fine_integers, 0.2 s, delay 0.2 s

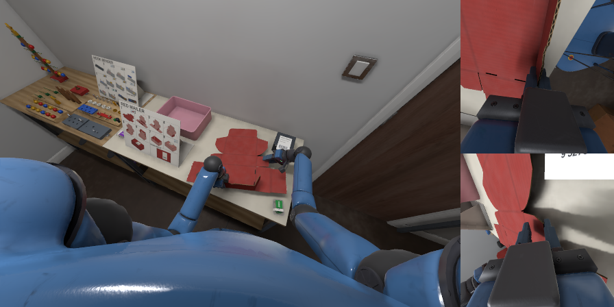R 592 -133 53, 19 63 -75, -2 -76 -65, 29. L 388 98 73, 2 -13 -99, -100 0 -2, 7. Base. Camera 99 11 848, 53 8 -84, 16 -99 0
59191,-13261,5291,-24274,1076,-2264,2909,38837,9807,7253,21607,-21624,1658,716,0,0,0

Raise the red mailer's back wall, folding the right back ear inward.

59137,-11426,8544,-24262,1059,-2266,2409,38849,9776,7121,21547,-21559,1668,0,12,-1,0
